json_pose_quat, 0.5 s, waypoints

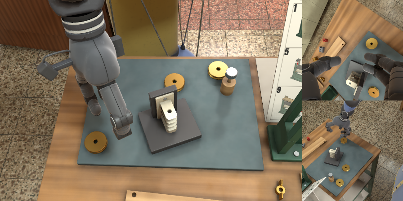R 637 -247 158, 34 -5 -94, -91 -24 -32, 55, tips 0 -40 164, 15 38 165, -15 38 165. Camera 907 -217 642, -50 9 -86, 29 95 -7
{"arm": {"position": [0.637, -0.247, 0.158], "rotation": [0.089, -0.773, 0.609, -0.152], "gripper": 0.055, "thumb": [0.000, -0.040, 0.164], "index": [0.015, 0.038, 0.165], "middle": [-0.015, 0.038, 0.165]}}

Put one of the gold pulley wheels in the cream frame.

{"arm": {"position": [0.625, -0.269, 0.124], "rotation": [0.026, -0.934, 0.333, -0.129], "thumb": [0.000, -0.040, 0.165]}}
